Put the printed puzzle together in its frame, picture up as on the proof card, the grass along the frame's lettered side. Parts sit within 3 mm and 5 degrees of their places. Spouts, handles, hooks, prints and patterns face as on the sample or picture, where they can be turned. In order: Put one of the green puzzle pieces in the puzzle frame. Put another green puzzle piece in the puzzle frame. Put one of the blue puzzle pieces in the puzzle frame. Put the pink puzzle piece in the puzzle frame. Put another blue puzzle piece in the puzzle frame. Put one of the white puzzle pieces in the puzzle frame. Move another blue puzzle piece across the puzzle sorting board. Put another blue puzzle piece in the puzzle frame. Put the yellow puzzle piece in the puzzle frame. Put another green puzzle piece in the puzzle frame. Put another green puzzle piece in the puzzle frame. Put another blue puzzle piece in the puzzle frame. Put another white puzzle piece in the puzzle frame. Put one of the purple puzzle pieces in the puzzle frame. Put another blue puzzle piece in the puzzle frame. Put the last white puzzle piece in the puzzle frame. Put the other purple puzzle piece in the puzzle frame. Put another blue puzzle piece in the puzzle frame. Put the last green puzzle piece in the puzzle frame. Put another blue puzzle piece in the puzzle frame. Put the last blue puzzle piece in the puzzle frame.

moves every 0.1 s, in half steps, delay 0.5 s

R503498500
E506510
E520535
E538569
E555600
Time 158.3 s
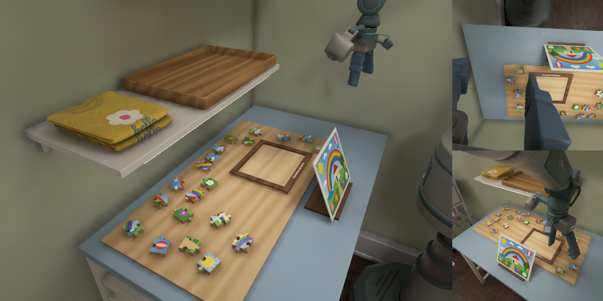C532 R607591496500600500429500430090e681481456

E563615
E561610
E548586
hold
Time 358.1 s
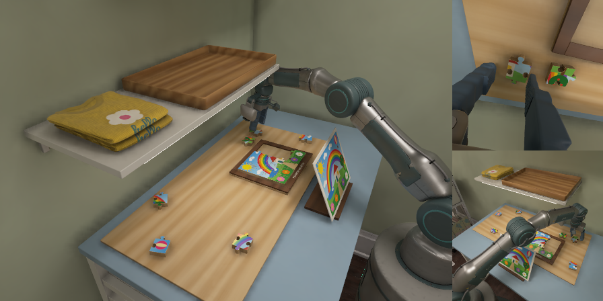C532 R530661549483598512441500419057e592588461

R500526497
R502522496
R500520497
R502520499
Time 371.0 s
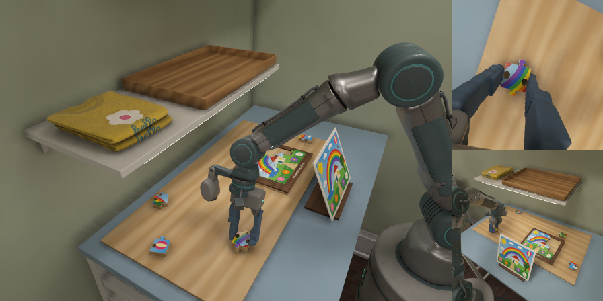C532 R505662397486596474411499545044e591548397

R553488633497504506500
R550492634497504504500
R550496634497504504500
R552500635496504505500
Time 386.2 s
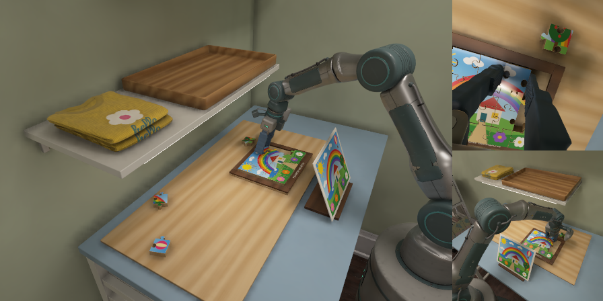C532 R539663514483598511552499586068e601558438

R489480532500498504500
R476494566501496509500
R458502597503496512500
R446500606505496513500
R453498583507496508500
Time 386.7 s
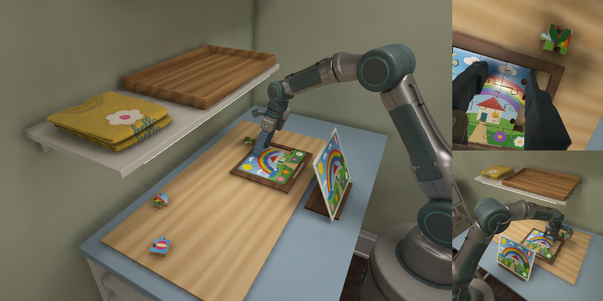C532 R539661515483598511552499586068e602558438

R469498550506498503500
R484494520
hold
R501498497503500501500
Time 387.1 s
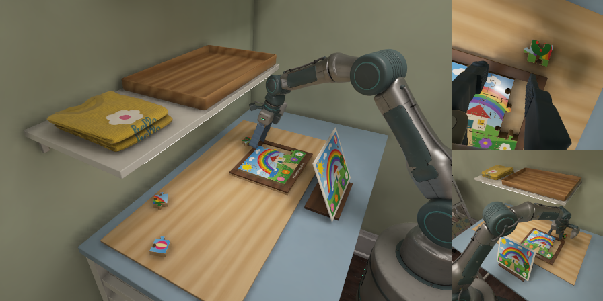C532 R532660530477597512550502587068e597569449

R501498497
hold
R499498498
R501508497
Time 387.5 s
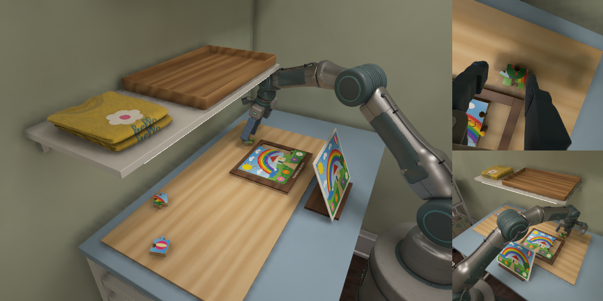C532 R526660539474596514548500588068e595575454

R501518497
R501524497
R501524497
R501518497
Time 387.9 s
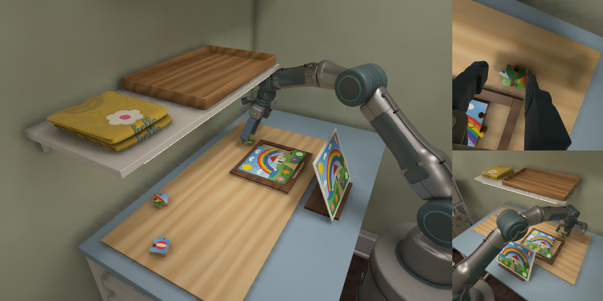C532 R526660539474596515548500588068e595575453

R502510499
R502502499
hold
R501498497
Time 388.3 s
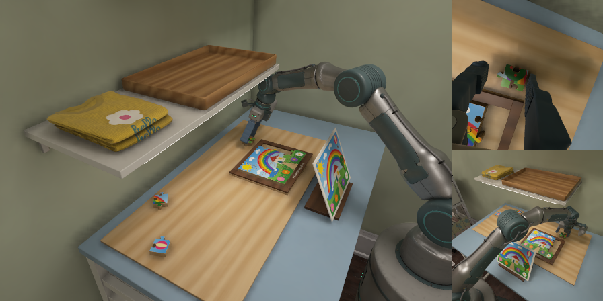C532 R526665539474596514548500588068e594576454

hold
R501498497500500500460
R501496497500500500460
R501496497500500500460
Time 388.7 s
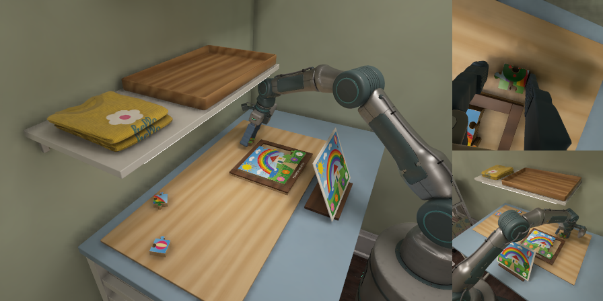C532 R527667539474595515548500588068e594577454

R499496498500500500460
R499498498500500500490
R501498497500500500490
R501496497500500500490
R501488497
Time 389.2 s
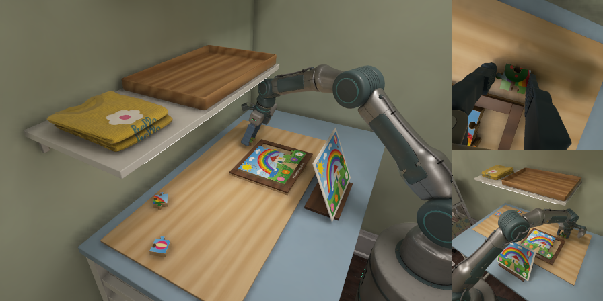C532 R527667539474596514548500588056e594577454

R502478499
R502466499
R504460500
R523468505
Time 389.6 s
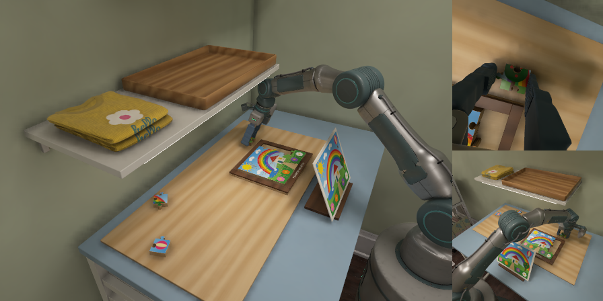C532 R526667539474596514548500588056e594577454

R551478513
R580486525
R598490533
R605498534
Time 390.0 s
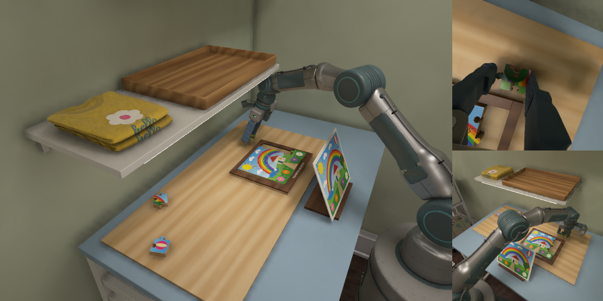C532 R527661540474596514548500588056e595575454

R597504531
R572506522
R542506511
R517504502
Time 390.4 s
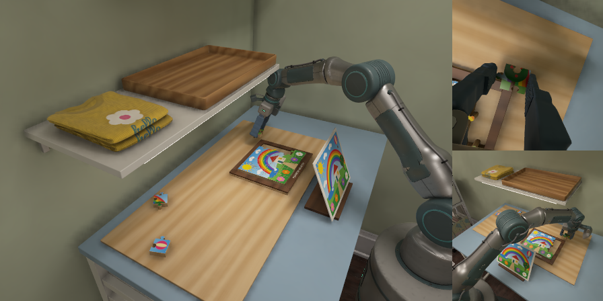C532 R544659545474595514548500588056e602571455

hold
hold
hold
R501510497502498499500
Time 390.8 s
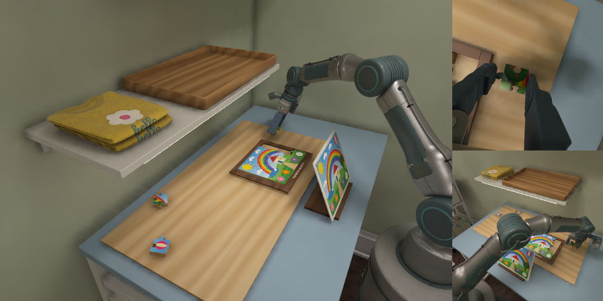C532 R557661550474596514548500588056e610570457

R501522497
R501526497
R501520497
R501512497
R499506498
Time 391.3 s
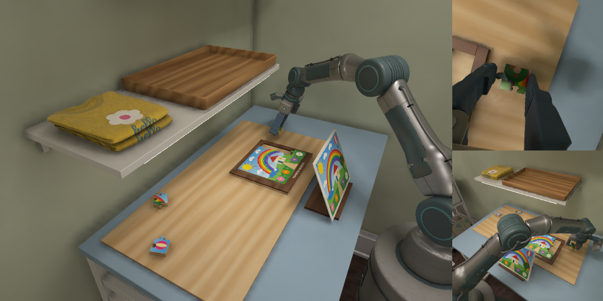C532 R557661550474596514548500588056e610570457

R499502498
hold
hold
hold
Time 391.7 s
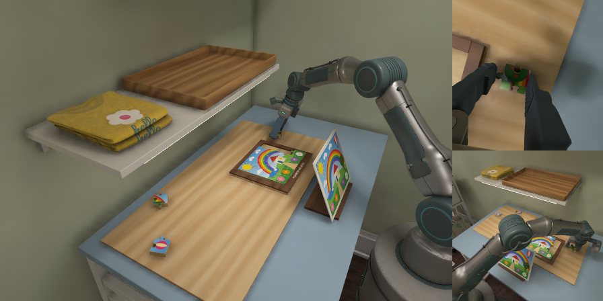C532 R557666550475596515547499588056e609572458

R501496497500500500510
hold
hold
hold
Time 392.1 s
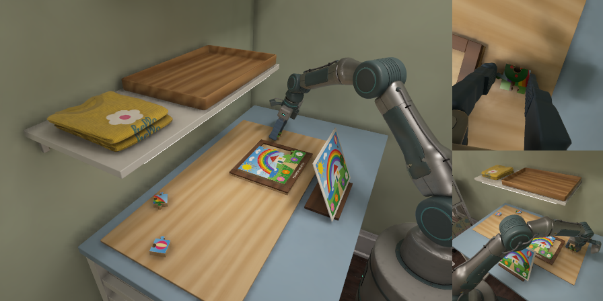C532 R557667550475596515547499588056e609572458

R501494497
R502486499
R500476500
R499468498
R498466496503488496500
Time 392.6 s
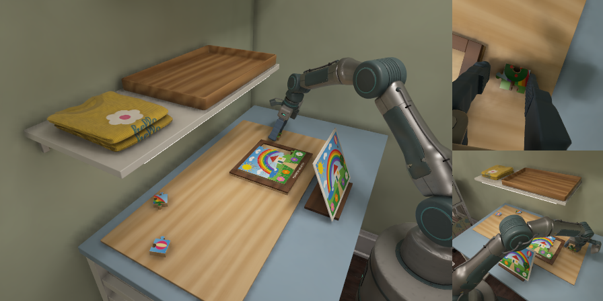C532 R557667550475596514547499588066e609572458

R495470496504470491500
R490478494508448485500
R486486493509426479500
R483488492510414476500
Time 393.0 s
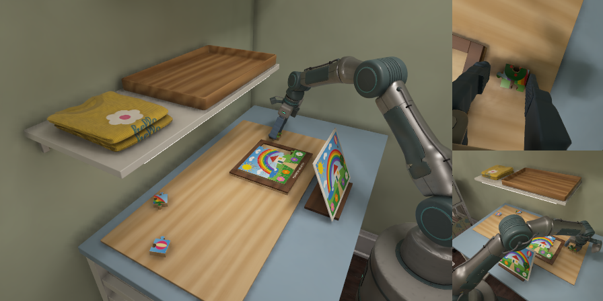C532 R557663550475596514547499588066e609571458

R483492492507410477500
R484496491505410478500
R487500493502410480500
R486504492501410481500
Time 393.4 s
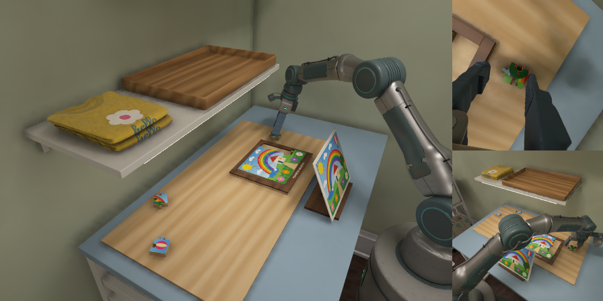C532 R556659550480597511514492599066e607573458

R486508492498414483500
R488510493496428486500
R492510494498450491500
R497508495499474496500
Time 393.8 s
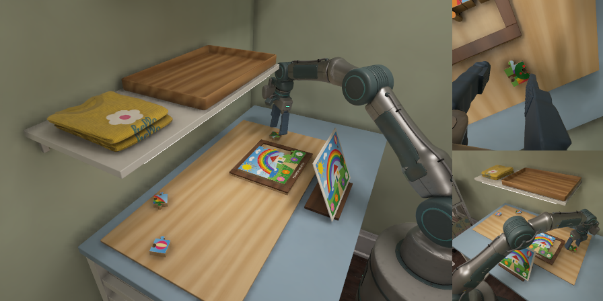C532 R552659548492600504443492582066e602580461

R500502496499490498500
hold
hold
hold
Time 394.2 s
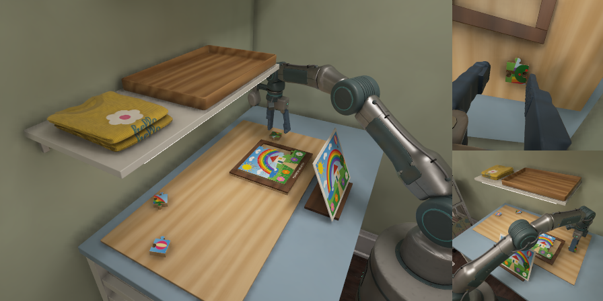C532 R550661548500600501412499548066e597588464

hold
R501506497500502500492
R501516497
R501524497500502500500
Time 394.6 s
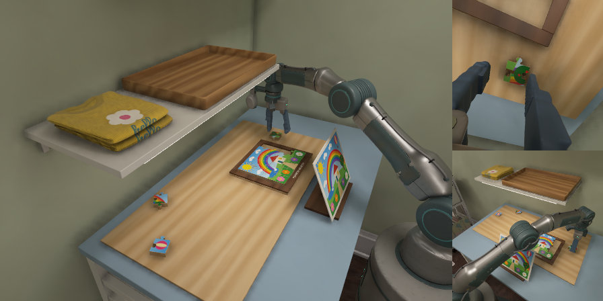C532 R550662548500600500411500546066e596590465

R500524496
R500520496
R499512498
R501504497
hold
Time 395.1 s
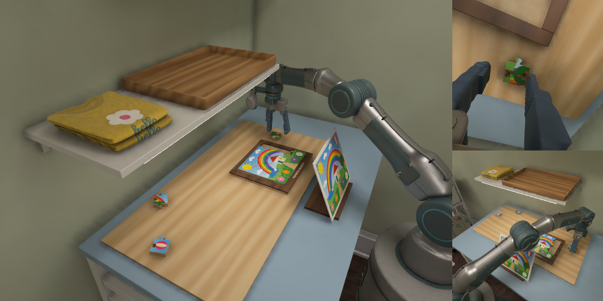C532 R550664548500600500412500547058e596590465

hold
hold
R501496497501500502460
R501496497501500502460
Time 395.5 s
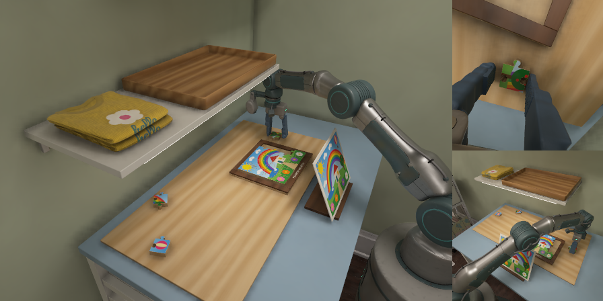C532 R550668548500600500412500547058e596591465

R501496497500500500460
R500498496502500499490
R500496496502500499490
R500488496500500500490
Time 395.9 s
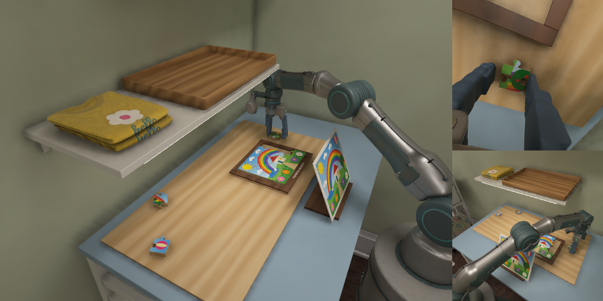C532 R550668548499600500412499547046e596591465

R499478498
R502468499
R502460495
R508460480
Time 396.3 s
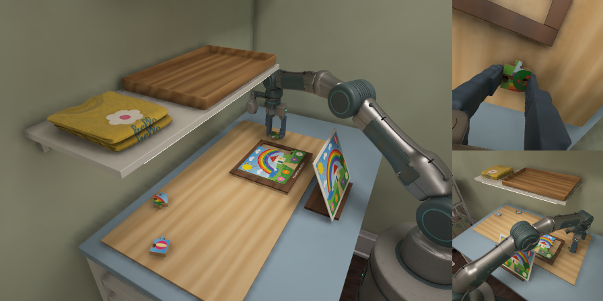C532 R550668548500600501412500547044e596590465

R513464461498502501500
R526470438496502505500
R535474422492502507500
R541484409492504507500
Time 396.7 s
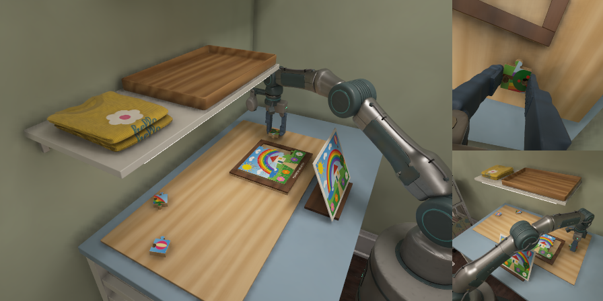C532 R550662547500600500412499547044e596589465

R536494400494504506500
R520506393499504498500
R501512393505502493500
R489514421507502492500
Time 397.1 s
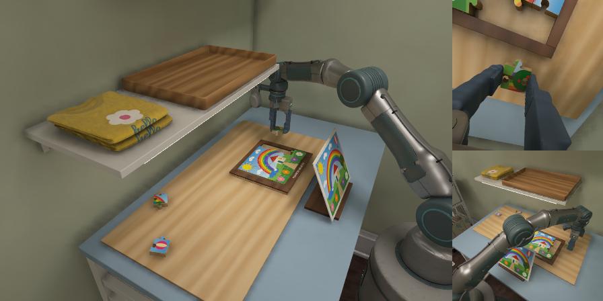C532 R554657537497600498412498548044e602574456

R485508455505502493500
R491504484
R497500495
hold
